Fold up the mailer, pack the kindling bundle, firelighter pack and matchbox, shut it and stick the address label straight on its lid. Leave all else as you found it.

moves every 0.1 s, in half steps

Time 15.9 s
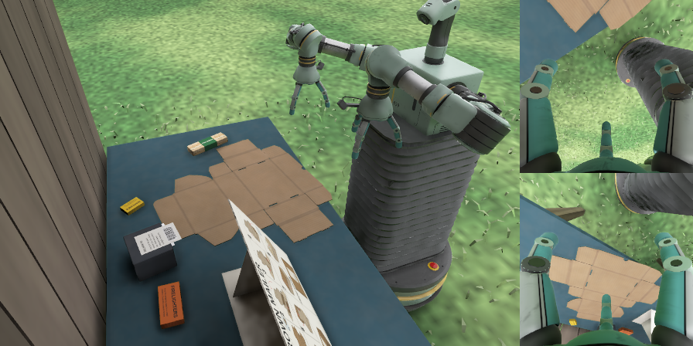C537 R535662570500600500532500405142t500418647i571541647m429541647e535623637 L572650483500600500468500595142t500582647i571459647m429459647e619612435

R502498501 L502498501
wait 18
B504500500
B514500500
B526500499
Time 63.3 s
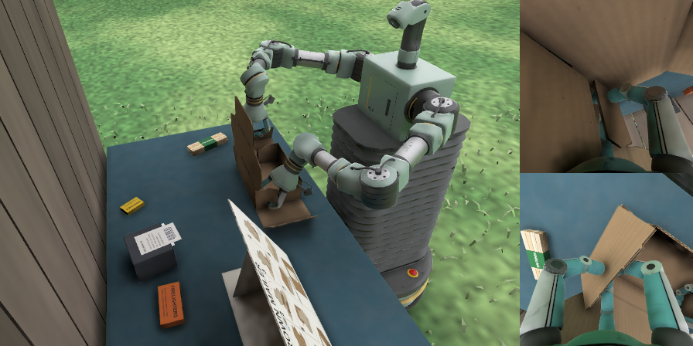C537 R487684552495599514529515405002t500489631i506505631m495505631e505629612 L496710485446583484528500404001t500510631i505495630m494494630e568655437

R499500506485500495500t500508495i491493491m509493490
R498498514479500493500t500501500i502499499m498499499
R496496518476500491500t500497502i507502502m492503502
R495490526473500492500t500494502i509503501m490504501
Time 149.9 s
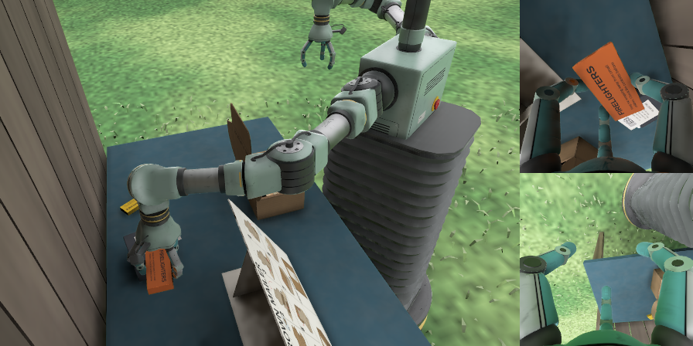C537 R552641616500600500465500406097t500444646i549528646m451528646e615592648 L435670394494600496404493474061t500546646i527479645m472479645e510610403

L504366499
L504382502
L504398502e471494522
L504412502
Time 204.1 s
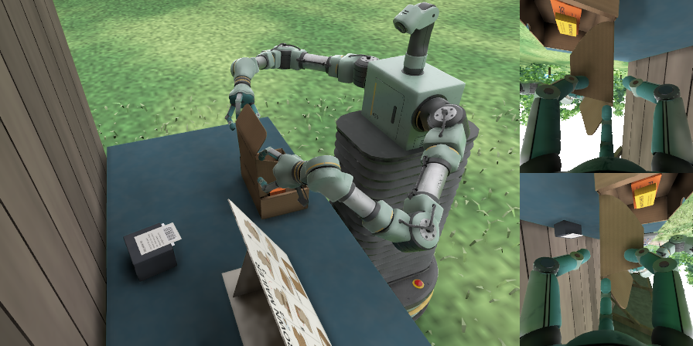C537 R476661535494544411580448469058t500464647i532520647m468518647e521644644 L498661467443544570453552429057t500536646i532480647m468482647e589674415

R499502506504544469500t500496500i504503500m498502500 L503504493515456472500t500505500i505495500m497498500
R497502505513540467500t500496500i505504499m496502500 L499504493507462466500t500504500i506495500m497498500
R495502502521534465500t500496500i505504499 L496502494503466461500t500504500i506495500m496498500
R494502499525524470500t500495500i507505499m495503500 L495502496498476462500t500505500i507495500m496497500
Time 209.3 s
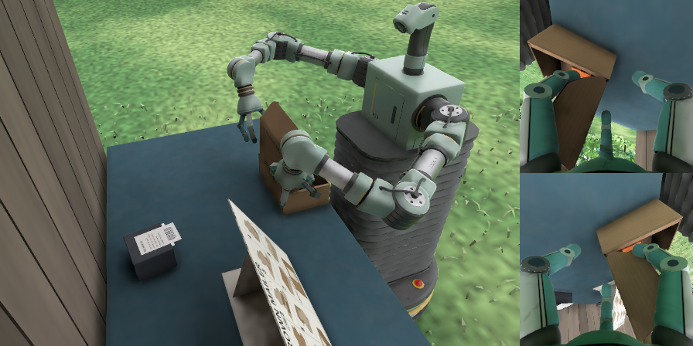C537 R488678542520589459575459448085t500450647i544525647m457525647e513626627 L512679466493589546468541415084t500550646i544475646m457475646e577651416

R473448567506490505500 L485478423495502502500i499500500
R500426557514480513500 L463492438489504506500
R530408540519470520500 L441506461482506509500m500501500
R551392517524462529500 L423518490480514515500t500494500i493504500m507504500
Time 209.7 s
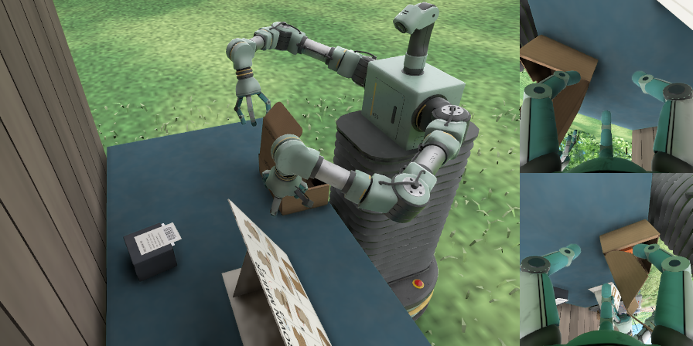C537 R488667552518593467583468454085t500450647i544526646m456525647e516618630 L506678456491591541465536413084t500550646i544475647m457475646e576645416

R563388498527458532500i500500501 L414522509478524518500t500497500i497502500m503502500
R561396473525458532500 L416522534481540522500t500493499i491505499m509505499
R555408453521460530500 L420524553485552524500t500487498i485509497m515509497
R549422437517464530500e519416423 L428522568488560525500t500497500i496502500m503502500
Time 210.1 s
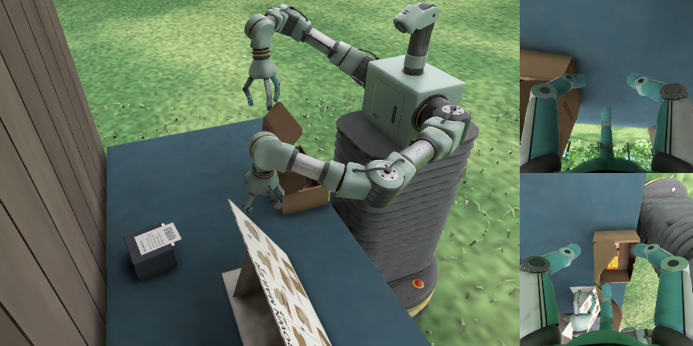C537 R498647547503599486597494477085t500450647i544526647m456525647e521601623 L488683462488594532439518423059t500540645i532482645m468482645e565643427

R547432427514466531500 L433520577489562524500t500503501i504498501m496497501
R547446414512464532500 L442518592490558522500
R548462401511462534500 L450516607493554521500t500501501i503498501m497498501
R549480390509460537500 L460516618494544517500t500498500
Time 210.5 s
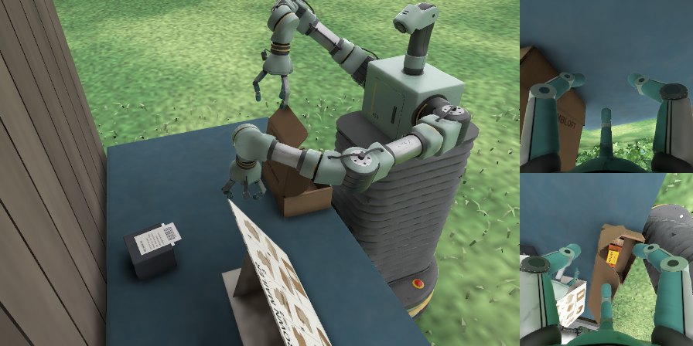C537 R506638532485599492599515500085t500450647i544526647m456525647e524588608 L477687479487594532414505450071t500544647i538479647m463478646e554643441

R547496385506460538500 L467514623496536514500
R546504382505460537500 L471512628495530511500
R543508390504462535500 L476510621496528509500
R531504424502474525500 L485504584497518507500
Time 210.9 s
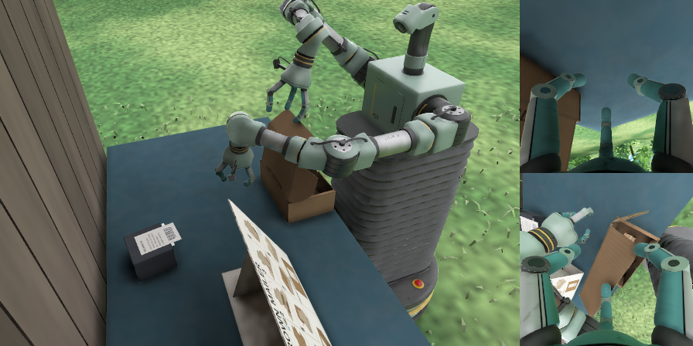C537 R513639511465593490590537525086t500450647i546526647m456525647e527582589 L472689501488594531405498468068t500542647i536479647m464479647e546643457

R517502464 L495500540
Ri497499499
hold
R502498501
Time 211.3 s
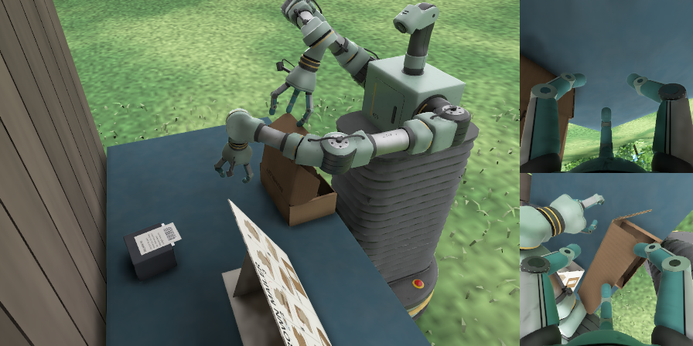C537 R514639508462592489588539527086t500450647i545526646m456525647e529581585 L471689504487594531405497469068t500542647i536479647m464479647e544643460

Ri496499500
hold
Ri496498500 L504496500
L505494498
hold
L504496500
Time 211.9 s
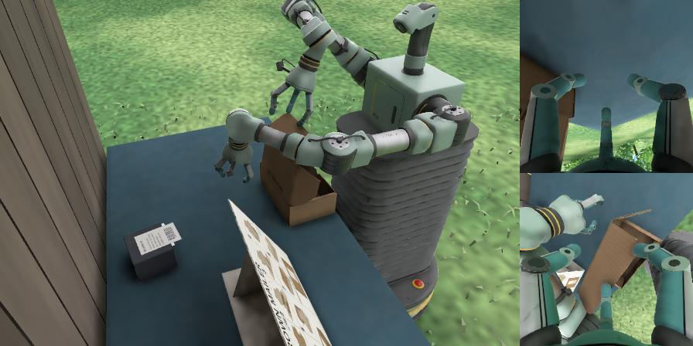C537 R514639509462592489588539527085t500450647i544525646m456525647e528581585 L471689503487594531405497469068t500542647i536479647m464479647e545643460

R503498499500498500500i496499500
Rm500501500
hold
R505492504 L511492476
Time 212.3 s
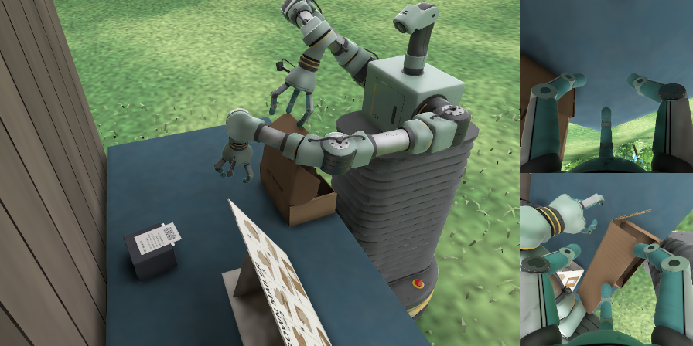C537 R514639509463592488588539528085t500450647i544526646m456525647e528581585 L471689503487594531405497469068t500542647i536479647m464479647e545643460

R507484512 L524482434
R511476518 L536472395e533496420
R514472522i501500500 L541468378e542494414
R512476530500498500500t500503500i498498500m503498500 L547470376e546494416
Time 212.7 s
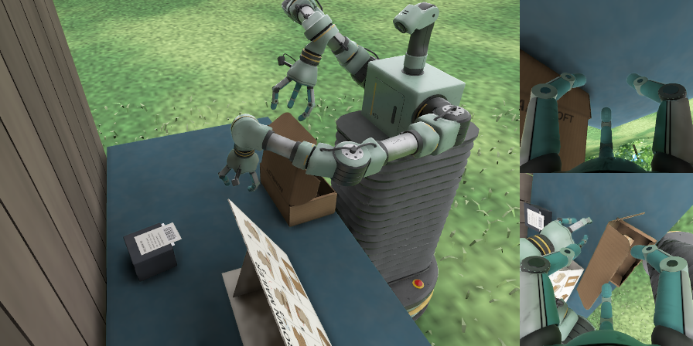C537 R516635512462592488588539528083t500450647i541524646m457525647e530580588 L477685485487594531405497469068t500542647i536479647m464479647e550642447

R509486546501496498500t500506499i493495499m508495499 L554478380
R505498564500492496500t500502500i498498500m503498500 L563484384
R503504579500488496500t500499500i503501500m499500500 L572490388
R502510585500486496500t500500501i503502501m498501501 L576492390
